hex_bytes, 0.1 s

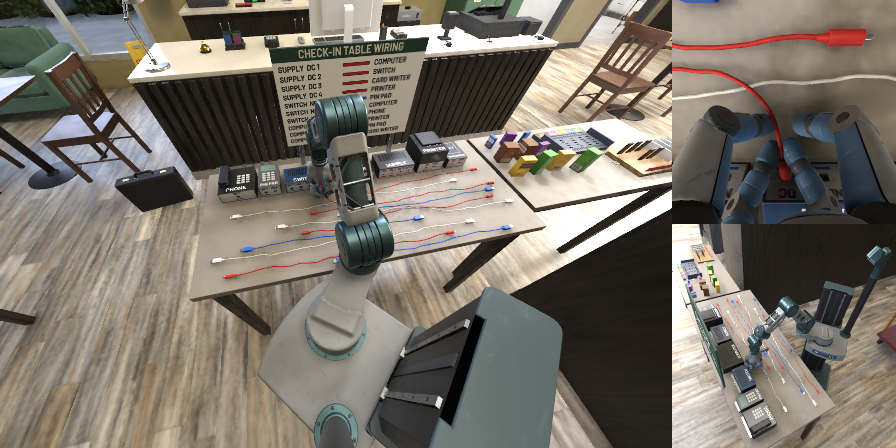R -62 692 679, -1 100 5, -84 -3 54, 14, tips 0 -25 158, 25 0 158, 0 8 157, -15 0 158. Base. Head -54 54. Camera 720, 0 81 59, 100 0 0

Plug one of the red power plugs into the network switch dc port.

8287D97F7800800800E07800800800800800800800800800800800800800800800800800
